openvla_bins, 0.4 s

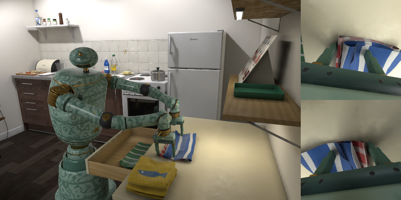R 85 298 1201, 9 97 24, -93 0 36, 81. L 171 225 1454, 11 96 25, 93 -1 -37, 70. Base. Camera 1392, -2 -96 -27

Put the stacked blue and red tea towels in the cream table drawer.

134 128 126 125 130 120 139 133 127 126 125 131 120 127 128 128 128
